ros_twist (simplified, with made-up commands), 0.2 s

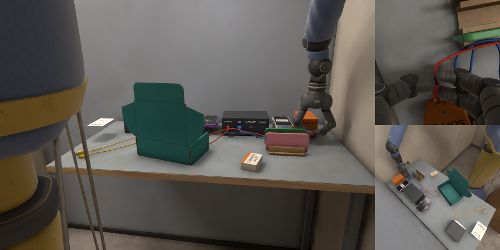R 232 -1011 36, 0 0 -100, 72 69 0, 1, tips 0 -16 159, 15 6 160, -15 11 161. Base. Camera -478 -249 400, 90 -31 -31, -34 -94 -5

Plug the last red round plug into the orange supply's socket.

twist: {linear: {x: 0.006, y: 0.002, z: 0.020}, angular: {x: 0.00, y: 0.00, z: 0.25}}
gripper: {position: 0.000}
thumb: {thumb_x: 0.000, thumb_y: 0.000, thumb_z: 0.000}
index: {index_x: 0.000, index_y: 0.000, index_z: 0.000}
middle: {middle_x: 0.000, middle_y: 0.000, middle_z: 0.000}
cmd_vel: {linear: {x: 0.000, y: 0.000}, angular: {z: 0.00}}
